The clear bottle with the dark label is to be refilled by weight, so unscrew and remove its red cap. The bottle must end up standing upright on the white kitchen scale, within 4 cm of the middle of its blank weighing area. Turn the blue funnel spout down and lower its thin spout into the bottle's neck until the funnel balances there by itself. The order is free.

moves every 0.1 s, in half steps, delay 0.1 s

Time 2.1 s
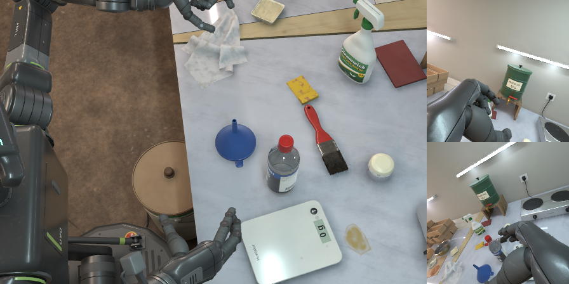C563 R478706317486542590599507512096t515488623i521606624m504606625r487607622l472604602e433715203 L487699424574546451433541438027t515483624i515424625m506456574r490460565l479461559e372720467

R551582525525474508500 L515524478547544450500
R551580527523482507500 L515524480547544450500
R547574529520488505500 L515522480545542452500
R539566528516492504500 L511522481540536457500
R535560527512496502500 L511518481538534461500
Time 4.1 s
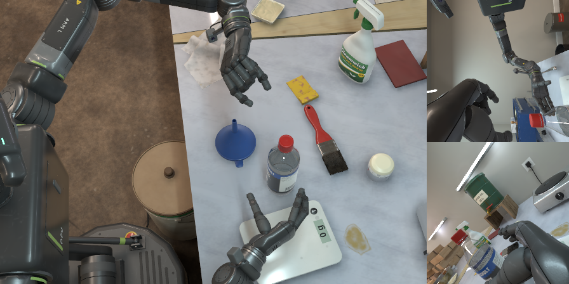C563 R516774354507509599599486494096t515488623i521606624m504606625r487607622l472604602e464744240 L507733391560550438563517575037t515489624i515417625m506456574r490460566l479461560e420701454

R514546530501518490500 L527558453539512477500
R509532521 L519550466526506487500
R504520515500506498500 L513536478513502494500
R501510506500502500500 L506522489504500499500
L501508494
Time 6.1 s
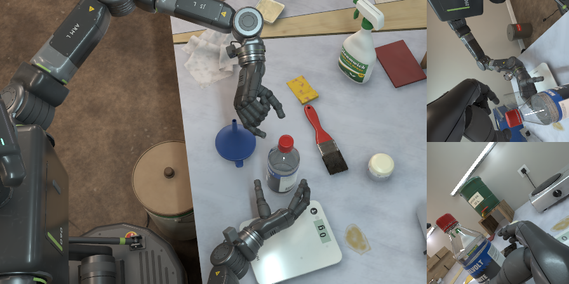C563 R518781366514509599598482488094t515492624i521601625m504602625r488602622l472602604e467752255 L512744384562555444567500574027t515482624i515424625m506456574r490460566l479461559e428701448

R504502557t500506500i500495500m500495500r500495500l500497502 L512510484t500503500i500497500m500500501r500500501l500500501
R504500541i500495500m500495500r500495500l500496502 L513510482
R503498525t500504500i500495500m500495500r500495500 L513512482i499494501e521502483
R500498514t500505500i500495500m500495500r500495500l500498501e505496519 L515512482
Rt500506500i500500501m500495500r500495500l500498501 L514510484l500500499
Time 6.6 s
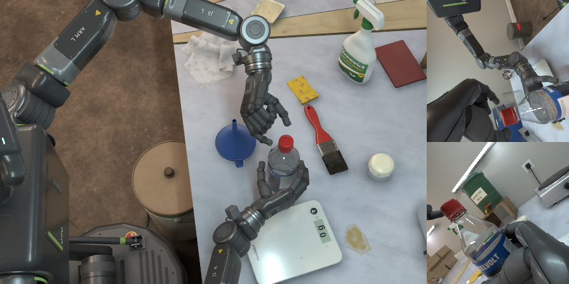C563 R519782376514509599598483487079t515500624i521594625m504594625r488594622l472598606e468754264 L516747380562555443567501574031t515485624i515421625m506456575r490460567l479461560e433701445

Ri500501500m500495500r500495500 L512508486r500500499
Rt500505500m500495500r500495500l501497501 L508508489
Rt500505500i500501500m500499500r500495500l501496502 L505506491
Rt500505500r500495500 L505502493
Rt500512500i500492501m500496500r500498500l500496502 L503502490
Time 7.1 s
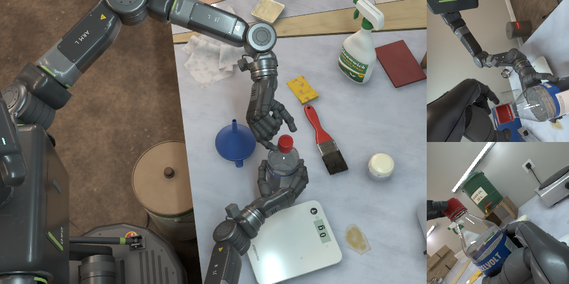C563 R519781376514509599598482487073t515506624i521596626m504591625r488588622l473593608e469753265 L519749378562555444567500574032t515485624i515421626m506456575r490460566l479461559e435703443

Rt502538493i499477500m500488499r500495500l500496501 L503502492
Rt505559479i499465497m500481497r500492500 L503502494
Rt506564473i499463495m500479496r500490499
Rt507563470i500461493m500476495r500489499l499501499
Rt506560470i500459492m501475495r501489499l499497499
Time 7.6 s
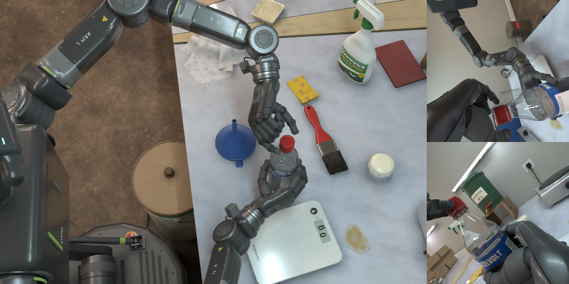C563 R519781376514509599598482487057t517516624i520589626m504586625r487584621l473585610e469753265 L519750377562555444567500574032t515485624i515421626m506456575r490460566l479461559e436703442

Rr501488499
hold
hold
hold
L501500494t500495500i500505500
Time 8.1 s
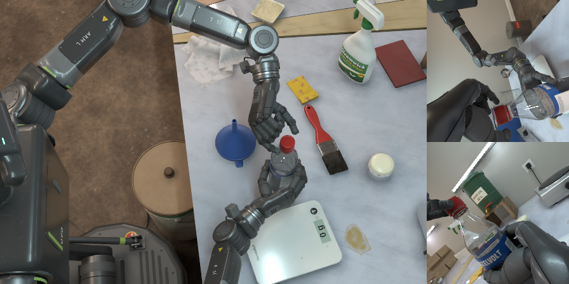C563 R519781376514509599598482487056t517515624i521588626m504585625r488582621l472583609e469753265 L519750377562555444567500574032t515485624i515421626m506456575r490460566l479461559e436703442

L503500492
Lt500495500i500506500
L501498496t500496500i500506500
Lt500497500i500506500
Lt500497500i500501500
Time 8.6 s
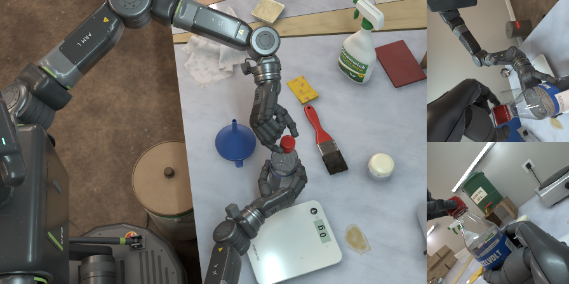C563 R519782376514509599598482487056t517515624i521588626m504585625r488582621l472583609e468753265 L520750377562554444567500574022t515479624i515428626m506456575r490460566l479461559e437703441

Lt500496500
hold
Rt504560469i500462492 Lt500496500
Lt500496500
hold
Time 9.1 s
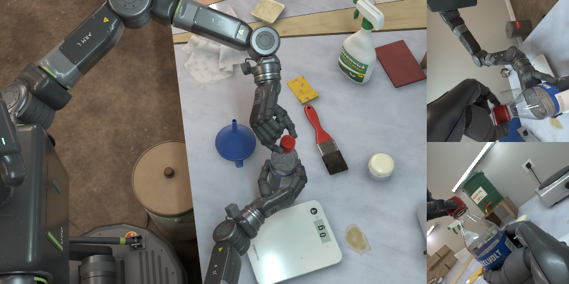C563 R519782376514509599598483487056t517515624i521588626m504585625r488582621l472583609e469753265 L520750377562554444567500574018t516474624i515427626m506456575r490460566l479461559e437703441

Lt500490498i501515497m500500499
Lt503466486i506539485m500500497r500499498l500500498
Lt507449468i510554466r500500497l501500497
Lt509444461i512555460m500500497r500500497
Lt509445461i513556459m500500497r500500497l501499497
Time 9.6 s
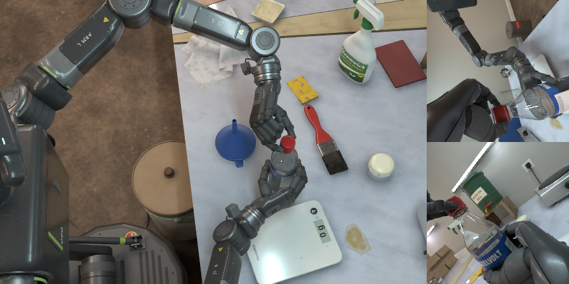C563 R519781376514509599598483488056t516515624i521587626m504585625r488582621l472583609e469753264 L520750377562555444567500574011t516467623i515426624m506456572r490460563l479461557e437704441

Lt508450465i512561458m500500497r500500497
L497496495t508456469i513565458m500500497r500500497l500500498
Lt508458471m500500497r500500497l500500498
hold
Li513567459m500500497r500499497l500499498
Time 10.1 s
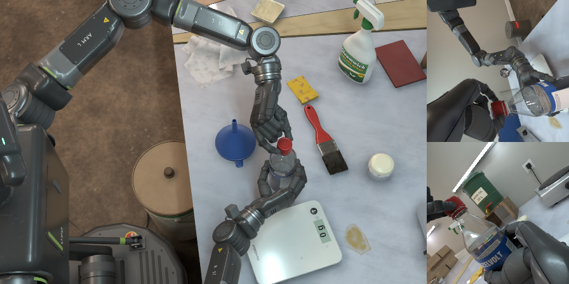C563 R519781376514509599598482488056t515514624i522587625m505584625r488582622l472583609e468753264 L520751377562555444567500574008t515461621i515420623m506456567r490460559l479460553e437704441

Lt504476488i506544487m500500499r500500499l500500499
Lt500501500i501508500m500500501r500500501l500500501
Li500499500m500500502
Lt501497498i501494499
Lt500497498i500495499
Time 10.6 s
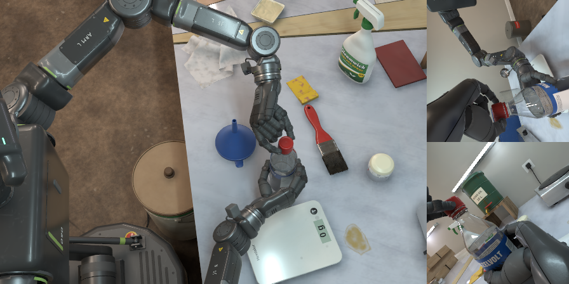C563 R519781376514509599598482487056t515515624i522587625m505585625r488582622l472583609e469753265 L520750377562555444567500574013t515466622i515419623m506456567r490459559l478460554e437703441

Lt500499499i500496500
Lt500500499
Li500500501
Li500502500
Li500504500
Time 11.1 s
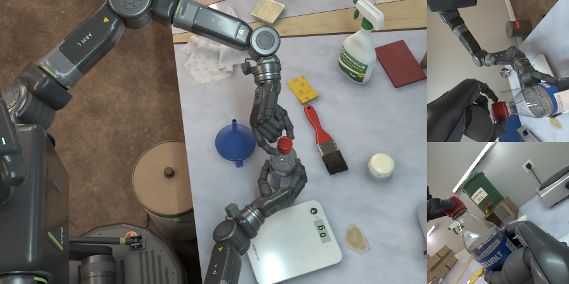C563 R519781376514509599598482487056t515515624i522587625m505585625r488582622l472583609e468753265 L520750377562554444567500574016t515467621i515417623m506456567r490459559l478460554e437704441

Li500504499
Lt499498499i500504500
Lt499497499i500504500
Lt500496498
Lt500495498i500504500
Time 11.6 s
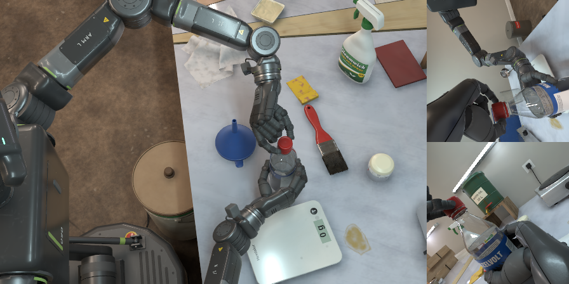C563 R519781376514509599598482487056t515515624i522587625m505585625r488582622l472583609e468753265 L520750377562555444567500574014t515467621i515421623m506456567r490459559l478460554e437704441

Lt501497500i501510501m500500507r500500506l500501506
L495500493t503476492i504534493m500500504r500500504l501501504
L491502489t507457476i508552477m500499500r499499501l501500500
Lt509450466i510554469m500500497r500500497
L495502493t510447462i511554467m500500497r500500497
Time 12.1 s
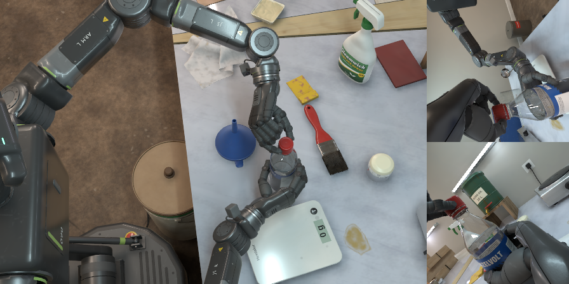C563 R519781376514509599598482487056t515515624i522587625m505585625r488582622l472583609e468753264 L519750376562554444567500574011t514466622i515425624m506456570r490459562l479460556e437703442

Rt507560469i498464493 Lt510449463i510556466m500500497r500500497l500500498
Lt510454467i511560465m500500497l500499498
Lt510458469i511563464m500500497r500499497l500499498
hold
Lt510460471m500500497r500499498l500499498
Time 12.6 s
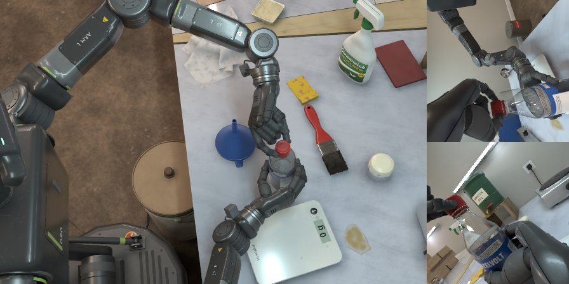C563 R519781376514508599597481487056t515514624i521586625m505585625r488582622l472583609e468753265 L519751376562554444567500574007t513459620i515418623m506456565r490459558l479459553e437704441

hold
hold
Lt511460470m500499499r499499499
hold
hold
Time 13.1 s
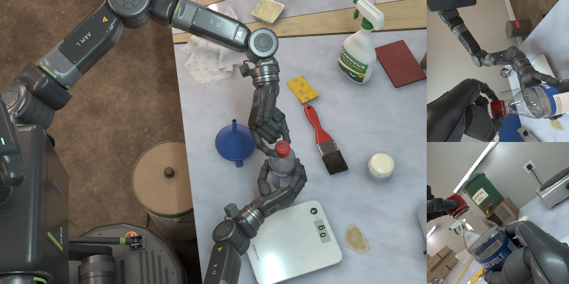C563 R519781376514508599597481487056t515514624i521586625m505585625r488582622l472583609e468753265 L519751376562554444567500574007t513459620i515418623m506455562r490458556l478458551e437703441

Lt506477488i504538491
Lt499500500i500501500m500501500r501500500
Lt500501500i500499500
Lt500499499i500496499
Lt501499499i500497500
Lt501500499i500497500
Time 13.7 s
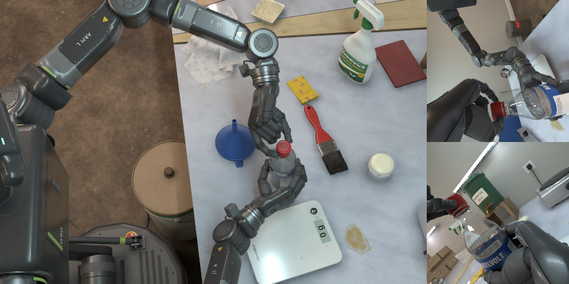C563 R519781376514508599597482487056t516515624i521586625m505585625r488582622l472583609e469753265 L519751376562554444567500574013t511463621i515416623m506456563r491458556l478458551e437704442

hold
Lt502499499i500501500
Li500503500
Li500504500
Lt502497499i500504500
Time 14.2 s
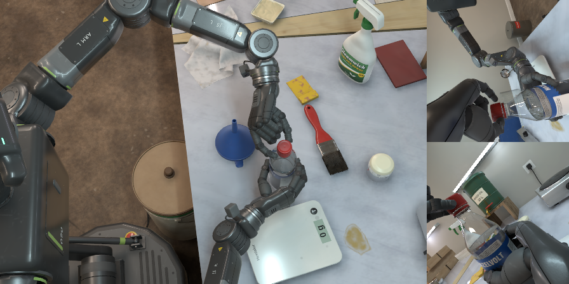C563 R519781376514508599598482487056t516515624i521586625m505585625r488582622l472583609e469753265 L519751376562554444567500574014t512465621i515416623m506456563r491458556l478458551e437704441

Li500504500
Lt502496498i500504500
Lt503509503i500503502m500500512r499502510l501503508
L497494490t503501502i501511502m500501511r499502509
L496492483t505476491i504534492m500500506r499501505l500501504
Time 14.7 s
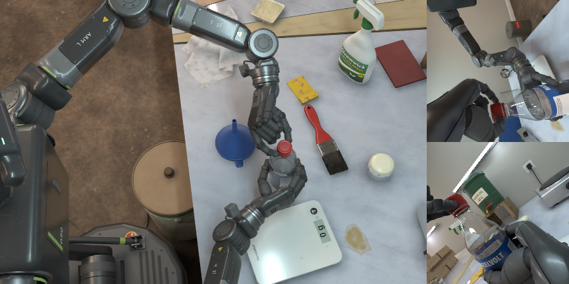C563 R519781376514509599598482487056t516515624i520587625m505585625r488582622l472583609e469753265 L519751376562555444567500574014t514468622i515421624m506457569r490459562l479461555e437703441

L496492483t507453472i508551474m500500498r500499498l500499498
Lt509448463i509552468r500500497
Lt509446461i509552467m500500497r500500497l501499498
Lt509448462i509554466m500500497r500500497l501499498
L497494495t508457467m500500497l500499498
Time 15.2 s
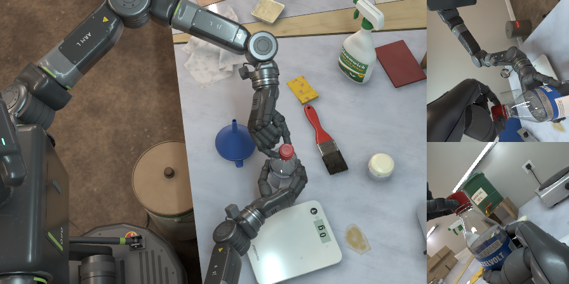C563 R520781375515508599598482487055t518515624i520586625m504584625r488582622l472583609e468753264 L519751374562555444567500574001t516458620i516427624m506457569r490459561l479460555e437703441

Lm500500497r500499497l500500498
Rt500559469i501463492r500490498 Lt506474479i508544471m500500497l500500498
Lt506474480i508543472m500500497r500499498l500499498
Rt499559469r501492499 Lt498517511i498489504m500500509r500501508l500501507
Li498489504
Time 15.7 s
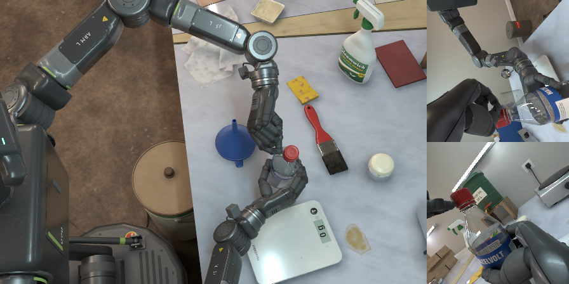C563 R520781376514509599598483487055t521516624i519587625m504584625r487580621l472583609e469753264 L519750373562555444567500574000t517443614i517438622m506456565r490458558l478459552e437703441

Lt498514509
Lt499510505
R498498498500500500500t496558470 L498498498500500500500t500501500i501510498m499500500l501500500
Lt503478486i505535487m500500497r500500498l501500498
Lt507461468i509550470r500500497
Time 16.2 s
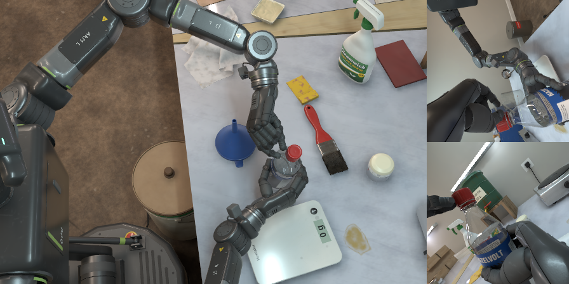C563 R520781376514509599598485487055t522516624i519587625m504584625r488580621l472583609e469753264 L518750373562554443567501574000t516449621i516434624m506457574r490460566l479461560e437703441

Lt509459462i510546465m500500497r500500497l501500497
Rt496559470i502463493 Lt508462464i509544466m500500497r500500497
Rr501490498 Lt508467468i509544467m500500497r500500497l501500498
Lt506474476i508540475m500500497r500500497l500500498
L498496500t506474476i508542474m500500498
